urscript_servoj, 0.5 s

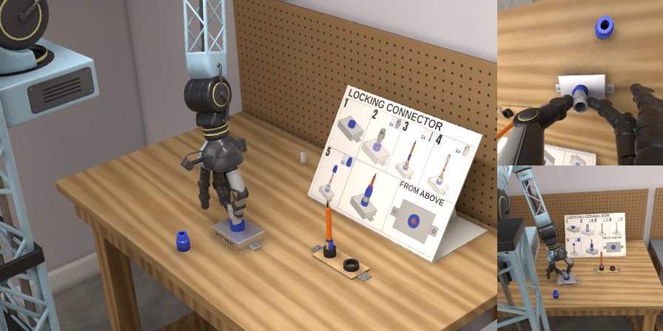R joints -4 67 -17 129 -15 -15 -68, 449 -160 81, -1 -21 -98, 19 96 -21, 20, tips 0 -23 175, 30 96 176, 0 21 177, -30 96 176. Torso joints 851. Camera -577 -1513 1071, 55 69 -46, 75 -65 -8
servoj([-0.0676, 1.1630, -0.3035, 2.2508, -0.2566, -0.2615, -1.1884])
rq_move(221)
set_thumb([0.000, -0.023, 0.175])
set_index([0.030, 0.096, 0.176])
set_middle([0.000, 0.021, 0.177])
set_ring([-0.030, 0.096, 0.176])
set_torso([0.851])

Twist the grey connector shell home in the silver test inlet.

servoj([0.0751, 1.1399, -0.2456, 2.2394, -0.4529, -0.2655, -1.2216])
rq_move(246)
set_thumb([0.000, -0.003, 0.167])
set_index([0.030, 0.095, 0.176])
set_middle([0.000, -0.009, 0.163])
set_ring([-0.030, 0.095, 0.176])
